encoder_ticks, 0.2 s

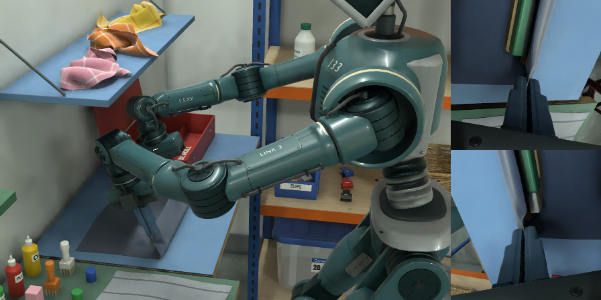R joints 67 10 -71 56 -102 105 -45, 492 -69 64, -37 0 -93, 93 0 -37, 2. L joints 67 21 -73 64 -99 104 -49, 492 145 59, -36 0 -93, -93 1 36, 2. Torso joints 385. Base. Camera 127 1272 799, 16 -89 -42, -98 -18 0
2815,2156,1244,2688,893,3244,1537,2,2814,2290,1216,2779,922,3231,1492,2,385,0,0,2048

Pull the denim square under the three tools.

2832,2110,1239,2571,898,3249,1474,0,2826,2247,1209,2679,930,3249,1442,2,385,0,0,2048
